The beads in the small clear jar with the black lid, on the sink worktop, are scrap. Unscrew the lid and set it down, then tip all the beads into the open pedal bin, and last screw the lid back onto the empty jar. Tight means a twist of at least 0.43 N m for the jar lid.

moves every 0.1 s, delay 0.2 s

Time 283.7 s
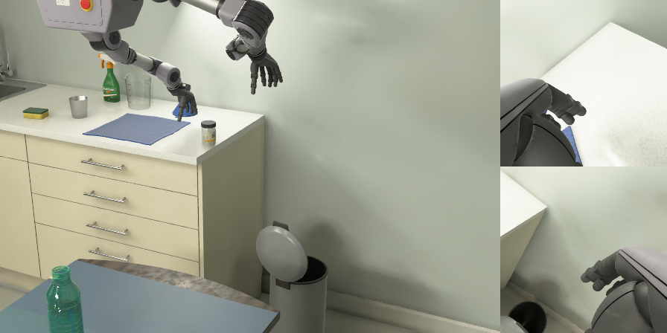C521 R511658864500600500542500591096t515488623i526605624m505606625r484606622l460602603e505583763 L437715965500600500458500409096t515512623i526395624m505394625r484394622l460398603e371623900

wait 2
Lr501511501l500502501
Lr504542494l505524507
Lr505563467l511553495
Lr503549448l512560467
Lr501521458l507537454
Lr500503480l501509467
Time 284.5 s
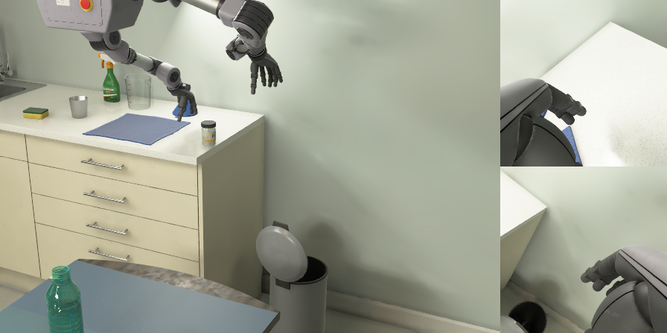C521 R511658864500600500542500591096t515488623i526605624m505606625r484606622l460602603e505583763 L437716965500600500458500409096t515512623i526395624m505394625r489451602l469441605e371623900

Lr500501493l499498485
Lr500500495l500499494
hold
Rr501490501l500498501
Rr504458494l505476507 Ll500500499
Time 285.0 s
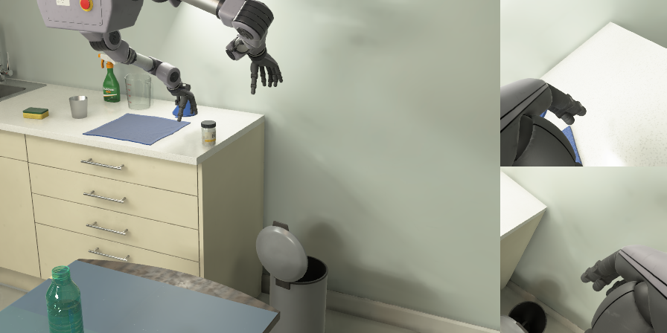C521 R511658864500600500542500591096t515488623i526605624m505606625r484606622l460602603e505583763 L437716965500600500458500409096t515512623i526395624m505394625r489460567l473462561e371623900

Rr505437467l511447495
Rr503450447l512440467
Rr501479458l507463454
Rr500497480l501491467
Rr500499493l499502485
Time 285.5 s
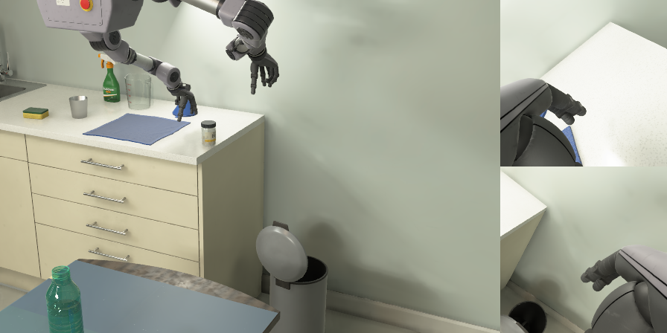C521 R511658864500600500542500591096t515488623i526605624m505606625r489540580l473539585e505583763 L437716965500600500458500409096t515512623i526395624m505394625r489460566l473462560e371623900

Rr500500495l500501494
L501500500
L503499500501500498500
Rl500500499 L508496501503500496500
L512495500504501494500
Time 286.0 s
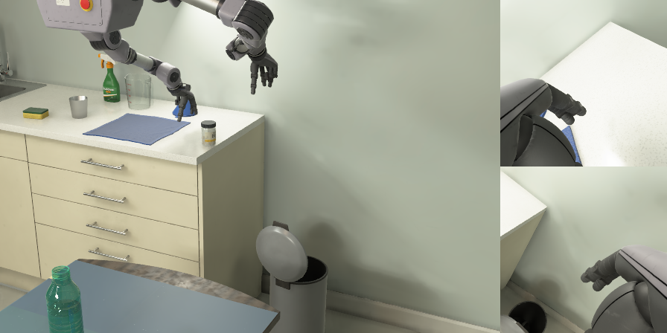C521 R511658864500600500542500591096t515488623i526605624m505606625r489540566l473538560e505583763 L437716965500600500458500409096t515512623i526395624m505394625r489460566l473462559e371623900

L518492501506501491500
L521489501507501488500
L525485500508501485500
L528481499510501483500
L529476497512501481500
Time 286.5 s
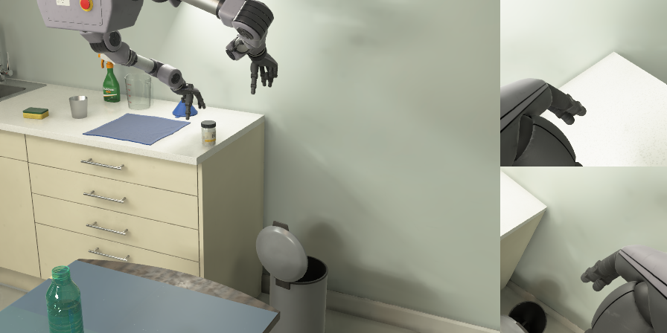C521 R511658864500600500542500591096t515488623i526605624m505606625r489540566l473538560e505583763 L446711966517598511458517411096t515512623i526395624m505394625r489460566l473462559e372625898

L530470496513502479500
L525465498516503478500
L517457502521504477500
L504454505526507480500
L490457507530511487500
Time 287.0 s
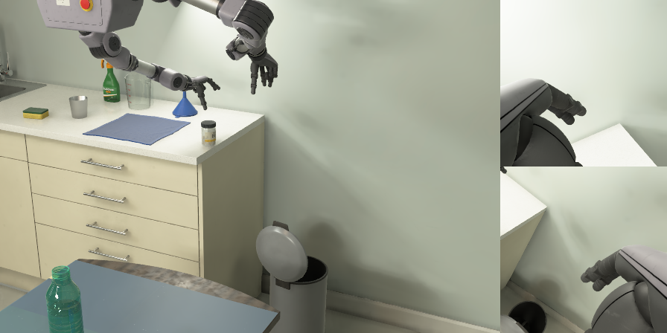C521 R511658864500600500542500591096t515488623i526605624m505606625r489540566l473538559e505583763 L462694966551580533467553422096t515512623i526395624m505394625r489460566l473462559e373628891

L480463505531514493500
L479469498529517497500
L482470489527521500500
L487471480525525502500
L489474472522529504500
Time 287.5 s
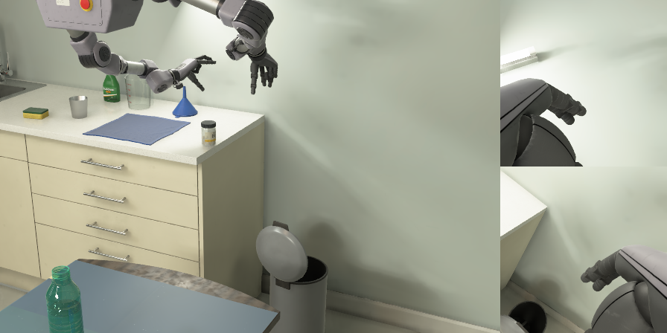C521 R511658864500600500542500591096t515488623i526605624m505606625r489540566l473538559e505583763 L457672968573546550465589469096t515512623i526395624m505394625r489460566l473462559e364636885

L488481468518532508500
L483492466515532514500
L475502469511529520500
L468509475507525524500
L460513482505521528500
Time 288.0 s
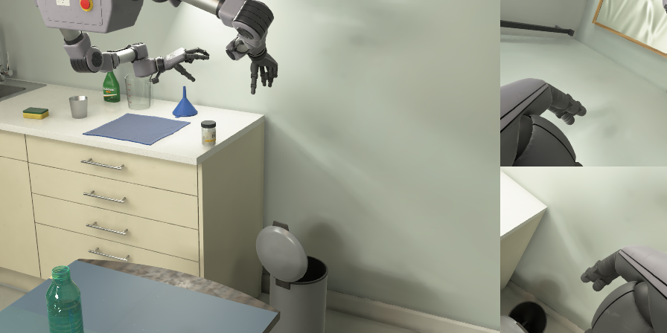C521 R511658864500600500542500591096t515488623i526605624m505606625r489540566l473538559e505583763 L450663950586547521449583525096t515512623i526395624m505394625r489460566l473462559e357639882

L454515489503515531500
L450514494502510532500
L449510498500506531500
L450506501499502530500
L451503503499499528500
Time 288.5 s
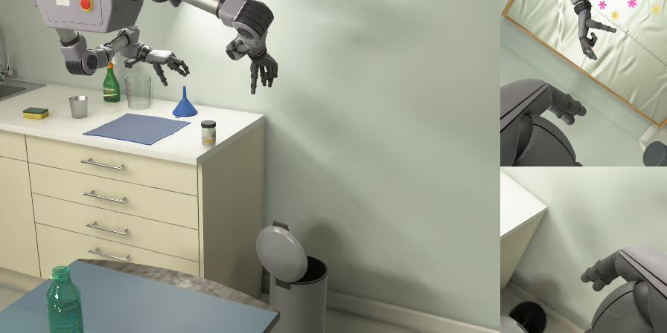C521 R511658864500600500542500591096t515488623i526605624m505606625r489540566l473538559e505583763 L426671941554584502425546547096t515512623i526395624m505394625r489460566l473462559e353641881

L456500502500497524500
L461497502500495521500
L469496501499495517500
L476496501499496513500
L484497501500497509500
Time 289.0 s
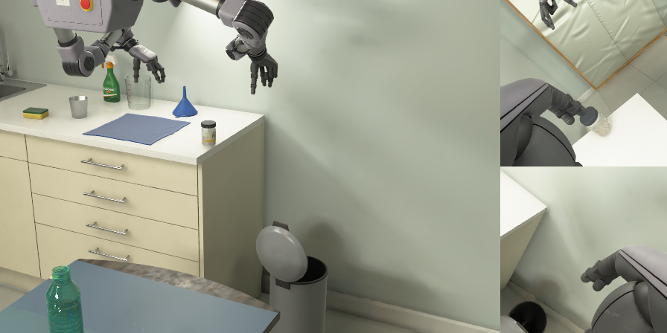C521 R511658864500600500542500591096t515488623i526605624m505606625r489540566l473538559e505583763 L400672941511599501410510543096t515512623i526395624m505394625r489460566l473462559e351642880

L491498501500498505500
hold
hold
hold
B500498500
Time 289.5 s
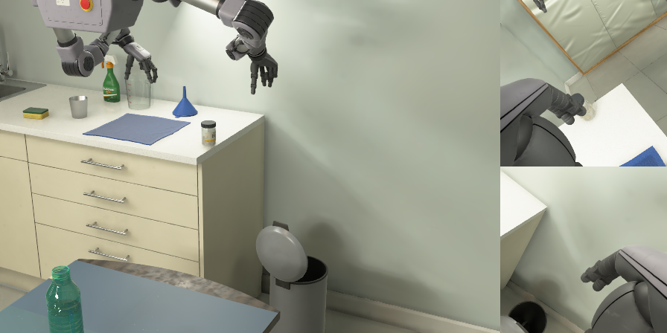C521 R511658864500600500542500591096t515488623i526605624m505606625r489540566l473538559e505583763 L394671941500600500408500539096t515512623i526395624m505394625r489460566l473462559e350642880

B502491500
B504479500
B507466500
B509455500
B511446500
B512441500
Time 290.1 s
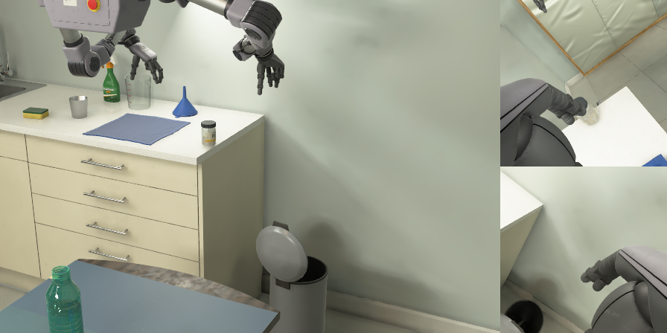C521 R519659862500600500542500591096t515488623i526605624m505606625r489540566l473538559e513583761 L402671939500600500408500539096t515512623i526395624m505394625r489460566l473462559e358642878

B512438500
B512441500
B511446500
B509455500
B507463500
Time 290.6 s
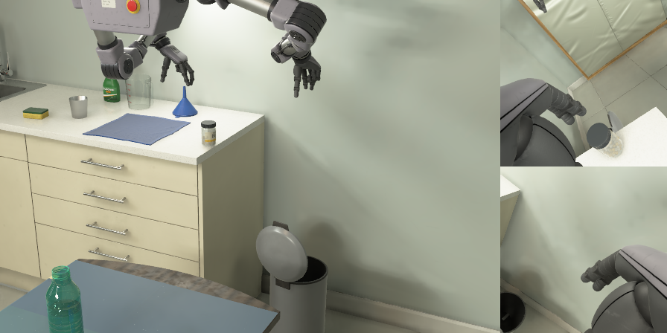C521 R551658854500600500542500591096t515488623i526605624m505606625r489540566l473538559e544583754 L434671931500600500408500539096t515512623i526395624m505394625r489460566l473462559e390642870

B505476500
B502489500
hold
hold
hold
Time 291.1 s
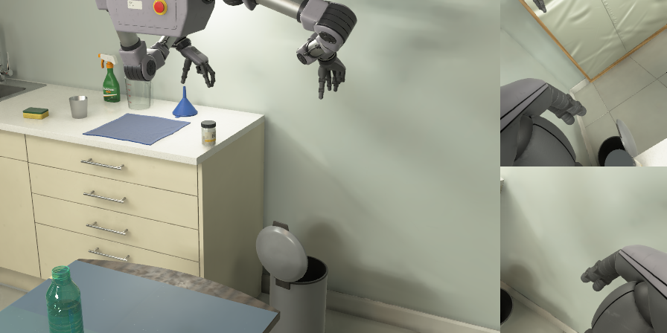C521 R568658850500600500542500591096t515488623i526605624m505606625r489540566l473538559e562583749 L451671927500600500408500539096t515512623i526395624m505394625r489460566l473462559e407642866

hold
hold
R500501500 L500501500
R500507500e500507500 L500507500e500507500
R500515500e500516500 L500515500e500516500
R500523500e499522499 L500522500e500521500
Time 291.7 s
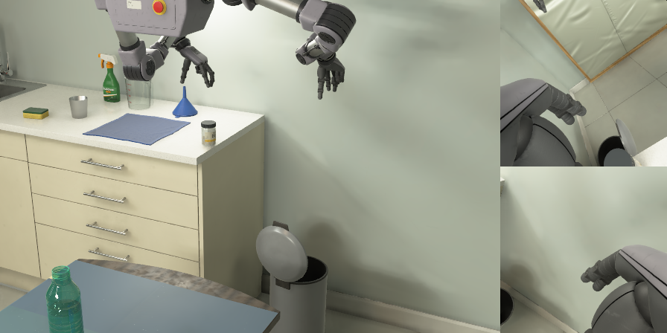C521 R567659850500600500542500591096t515488623i526605624m505606625r489540566l473538559e561583749 L450671927500600500408500539096t515512623i526395624m505394625r489460566l473462559e406642866

R500525501e496528497 L500525500e500522499
R500528501e488543493 L500527500e499523499
R499526501e492537495 L500525500e500522499
R499520502e509506505 L500518500e500521500
R501511502e513496508 L501510500e501517501
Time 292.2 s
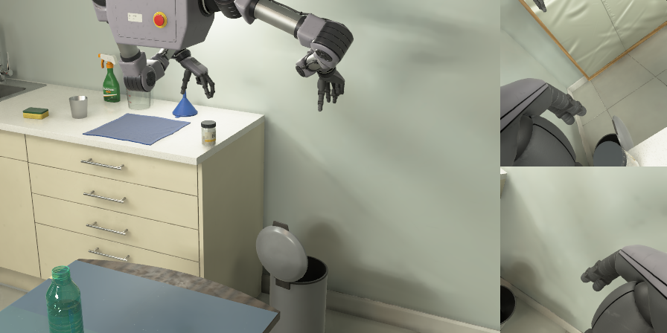C521 R568670849499600500542500591096t515488623i526605624m505606625r489540566l473538559e559599748 L450683927500600500408500539096t515512623i526395624m505394625r489460566l473462559e406653866

hold
hold
hold
hold
hold
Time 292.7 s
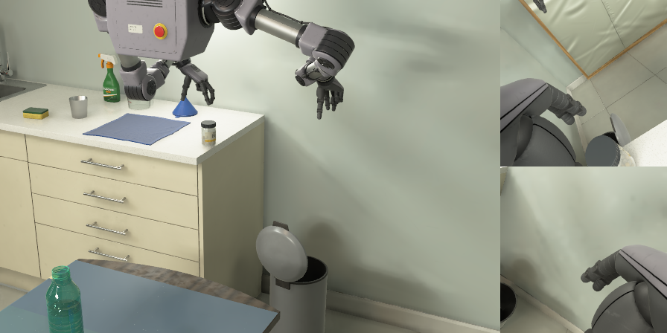C521 R567676850500600500542500591096t515488623i526605624m505606625r489540566l473538559e561601750 L450688927500600500408500539096t515512623i526395624m505394625r489460566l473462559e406660866

R510506496500504501500t500503501i500497501m500497500e491517494 Lt500497501i500503501m500503500
R522514493500508501500t500505501i500495501m500495500e482533491 Lt500494501i499506501m500507500
R532526490500512503500m500495500e474548494 Lm500505500
R537537488499514506500t500504501i500496500m500495500e470556501 Lt500496500i500505500m500505500
R527547492500514511500t500505501i500498500m500498500 Lt500497500m500501500
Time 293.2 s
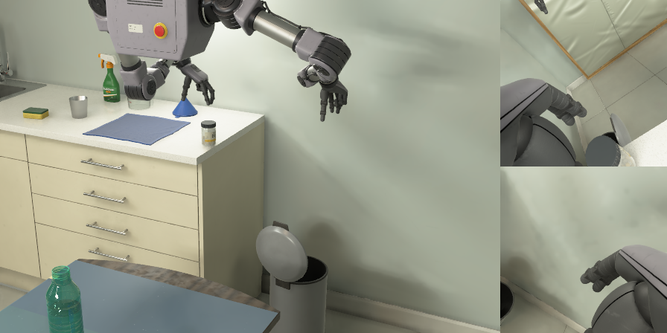C521 R572679849499600500547501588096t515490624i526602625m505604625r489540566l473538559e558608747 L450688927500600500408500539096t515509624i526398625m505397625r489460566l473462559e406660866

R512553499501512514500t500512502i500495501m500495500r500501498l500500498 Lt500490502i500504501m500505500r500500499l500500499
R494552510502508516500t500501500i500499500m500499500r500501500l500499500 Lt500498500i500501500m500501500r500499500l500500501
R481550519504505517500t500497499i500501500l500500501 Lt500497500i500501500m500501500l500500501
R472542526505502516500r500500501l500500501 Lt500490500i500505500m500505500r500500498l500500499
R466536531505500515500 Lt500501500i500499500m500501500r500501500l500500499
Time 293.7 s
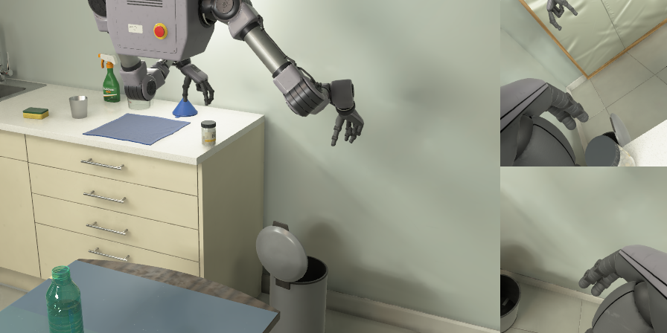C521 R581704847477597502564513576081t515500626i525596626m505597625r489540565l473537558e540639755 L450688927500600500408500539081t515500625i525404626m505403625r489460566l473462559e406660866

R463528535506498514500 Li500499500
R461523537507496514500 Lt500507499r500500501l500500501
R460517538507495513500
R459512539507495512500
R457508540507495512500
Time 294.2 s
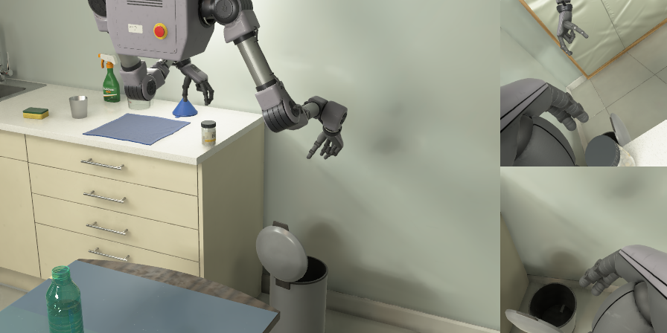C521 R561722864449585511557524579088t515495624i525599626m505598625r489540566l473537560e525656775 L450688927500600500408500539082t515501625i525405626m505404625r489460566l473462559e406660866

R456505541508495511500
R458501539508494510500
R457498539508493510500
R456494539509493510500
R456491538509494509500
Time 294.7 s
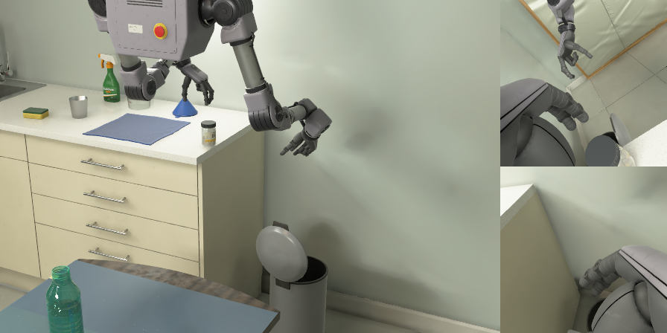C521 R536725886430570515543524587088t515495624i525599626m505598625r489540566l473537560e514662793 L450688927500600500408500539083t515502624i525405626m505404625r489460566l473462560e406660866

R456489537508494509500
R456486537509493509500
R456483536509493508500
R455480534509493508500
R454478533510493508500
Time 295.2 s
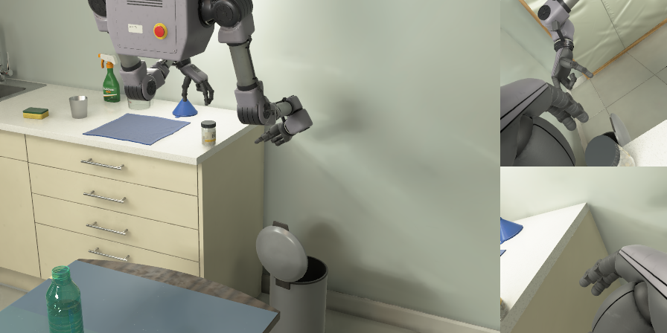C521 R511719906417554515527515595088t515495624i525599626m505598625r489540566l473537560e505663810 L450688927500600500408500539083t515502624i525405626m505404625r489460566l473462560e406660866

R457478531509493507500
R466482525507494506500
R476488518505496504500
R488494509503498502500
hold
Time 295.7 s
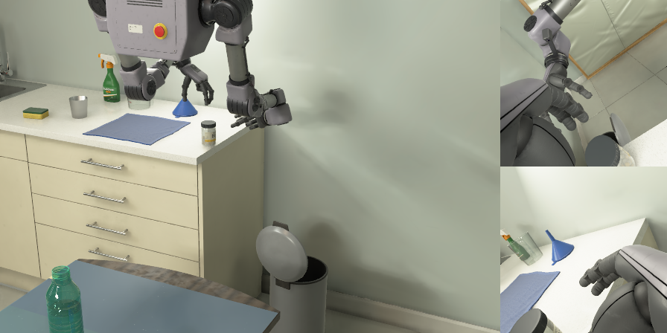C521 R487708923409539512514502599088t515495624i525599626m505598625r489540566l473537560e497659825 L450688927500600500408500539083t515502624i525405626m505404625r489460566l473462560e406660866

hold
hold
R494506500500501500500 L502503500500503500500t500497500m500502500
R488512501 L505506500500507500500t500498500i500499499m500501500
R480520501 L509509499500511500500t500492501i500502500m500503500r500500499l500500499
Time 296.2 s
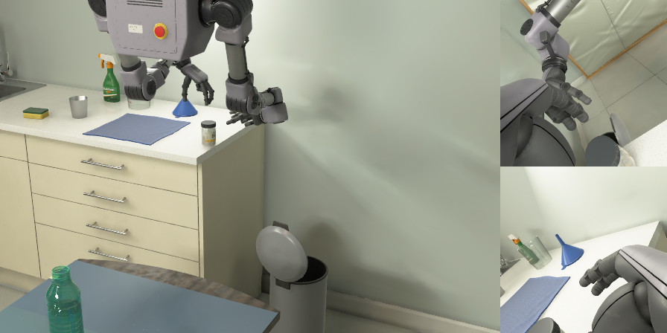C521 R484706925408537511512500599088t515495624i525599626m505598625r489540566l473537560e496658827 L450688927500600500408500539083t515502624i525405626m505404625r489460566l473462560e406660866

R476525502500501500500t500502500m500498500 L513511499500514500500t500499500i500500499m500501500r500500501l500500499
R474524502t500505500i500496500m500496500 L513512499500516500500t500499500i500501500r500500501
R475521502m500496500 L513512499500516500500t500503500i500501500l500500501
R478516503 L513513499500516500500l500500501
R480511503t500503500i500501500m500498500 L514513499500516500500t500501500r500500499
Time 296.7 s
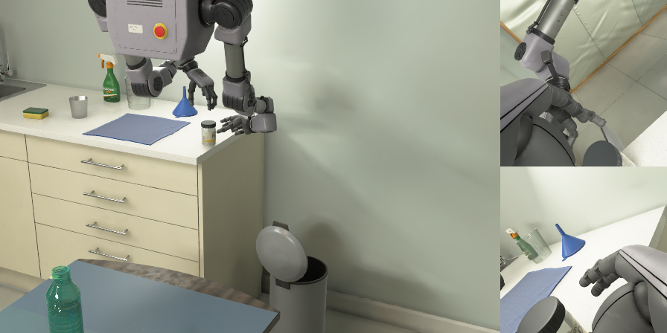C521 R474716925408537512513500599085t515497624i525597626m505596625r489540566l473537560e493657831 L455694927500600500418500558077t515498624i525405625m505406625r489460566l473462559e413657869

R484507502t499500500i500499500m500499500 L510510500500512500500
R489504502t500499500 L507506499500508500500
R494502501 L503503499501504500500
hold
L500500500500500500500
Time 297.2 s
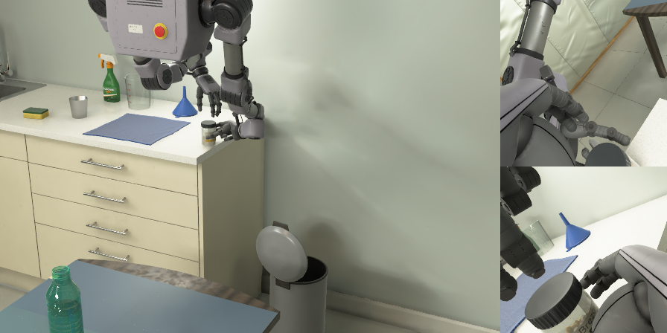C521 R464722926408537513513500599079t515500624i525594626m505594625r489540566l473537560e491654836 L461699927500600499435501576078t515500625i525406625m505406625r489460566l473462560e420652874

hold
hold
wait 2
L499500501
hold
hold
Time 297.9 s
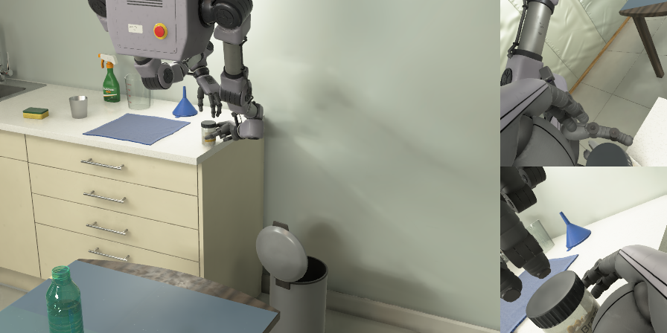C521 R463722926408537513513500599079t515500624i525594626m505594625r489540566l473537560e491654836 L461700927500600500436500577078t515500624i525406625m505406625r489460566l473462560e421652874

hold
Rt500504500i500498500m500496500 L500504500500503500500t500498500i500503500m500503500
R500500501t500505500i500497500m500495500 L500508500500506500500t500493500l500500499
Rt500505500i500497500m500495500 L500512500500510500500t500499500i500501500m500501500
Rt500505500i500497500m500495500 L500517500500514500500t500496500i500503500m500503500
Rt500505500i500497500m500495500 L500519500500515500500t500502500i500501500m500501500
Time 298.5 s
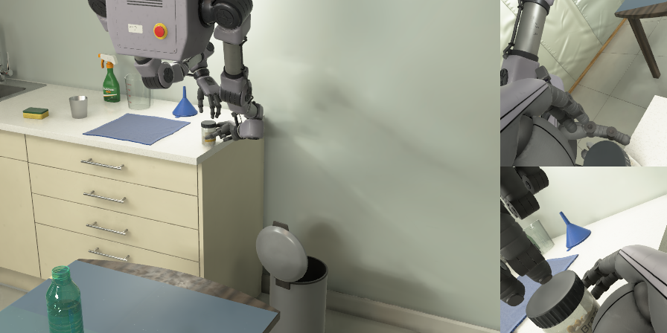C521 R463722927408537513513500599074t515503624i525592626m505590625r489540566l473537560e491654836 L461701927500600500439500579074t515497625i525409625m505408625r489460566l473462560e421651875

Rt500505500i500497500m500495500 L500518500500515500500l500500501
Rt500504500i500497500m500495500 L500513500500511500500i500499500
Rt500504500i500497500m500495500 L501509500501511500500t500499500i500502500m500502500
Rt500504500i500497500m500495500 L500505500501527500500t500498500i500502500m500501500
Rt500504500i500496500m500495500 L501501500500545500500t500488500i500506500m500506499r500500498l500500498
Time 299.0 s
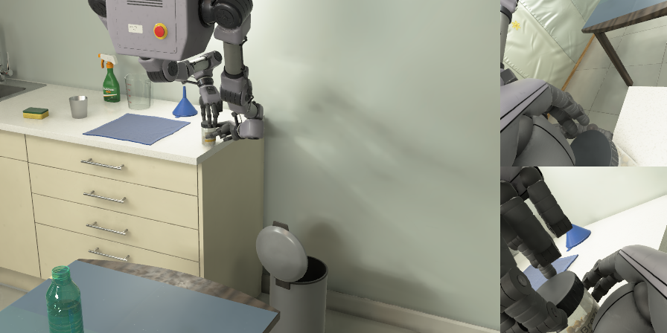C521 R463722927408537513514500599060t515510624i524587626m505583625r489540566l473537560e491654836 L461710927500600499461501592072t515497625i524410625m505410625r489460566l473462560e425646880

Rt500499500m500501500 L501499501500555500500t500498500i500502500m500503500r500500501l500500499
Ri500496500m500501500 L500499500500552500500t500498500i500504500m500505500r500500501
Ri500496500 L500499499500533501500t500497500i500505500m500505501l500500501
Ri500496500 Lt500497500m500505500
Rt500501500i500500499m500499500 Lt500496500i500505500m500505500
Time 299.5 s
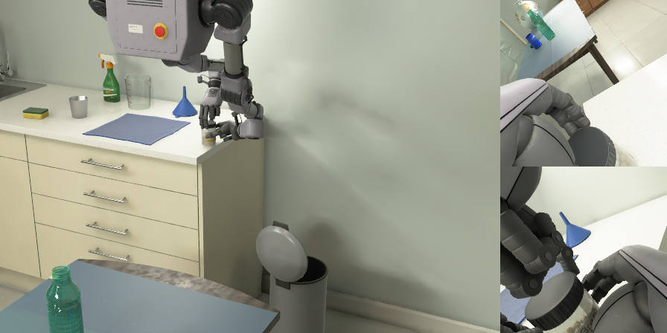C521 R464722927408537513514500599056t515510624i524582626m505581626r489540566l473537560e491654837 L461712927501600499536500593062t515492625i524415625m505415625r489460566l473462559e438633887

Rt501517498i500493499m500492498r500500499l500500499 Lt500496500i500505500m500501500
Rt502533494i499485498m500484496r500500497l500500497 Li500505500
Rt503543488i498478496m500479494 Lt500492499m500505499r500500499
R500501500m500480494r500500497l500500497 Lt502475496i499511499m500513497r500500497l500500498
R500502500t504543486i498477495m500478493r500500497l500500498 Lt503461489i499519496m500520494
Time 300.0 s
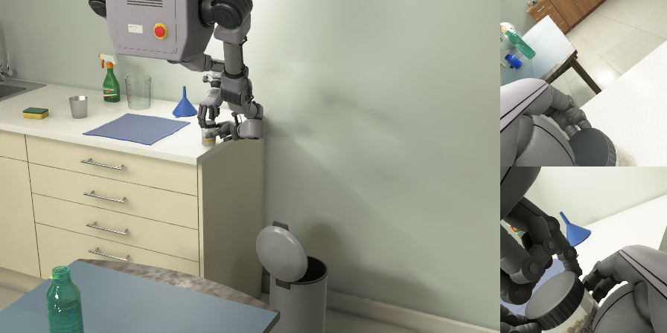C521 R463722927408537513513500599051t515513624i523580625m505579625r489541565l473537558e491654837 L461711927500600500545500589053t515488625i523421625m505419625r489460566l473462560e439631886

Rl500500498 Lt504458487i498521495m500521493r500500497l500500497
Rr500500497l500500498 Lt504457486i498523495m500523493r500500497
Lr500500497l500500498
Rr500501497l500501498 Lr500500497l500500498
Lt505457486r500499497l500500498
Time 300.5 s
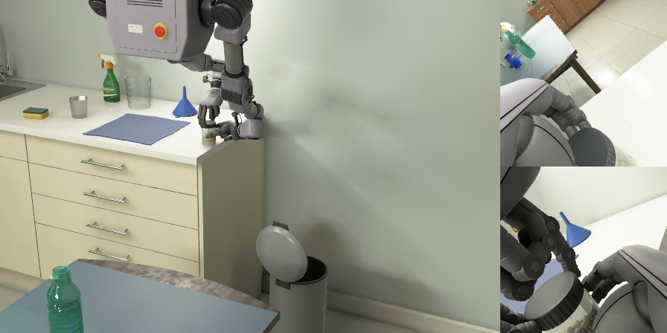C521 R464722927408537512513500599050t515514624i523579625m505578625r489541560l473537554e491653837 L461711927500600500545500589049t515486624i523423625m505421625r489460562l473462556e439631887

R500502499 L500502499500495500500
Rt504543486r500501498l500501499 L500504499500487500500r500499498l500499498
R501502499 L500504499500474500500
L501504499500462499500
Rr500501500l500501499 L501504499500452499500t513457486i498521495r500499499l500499498
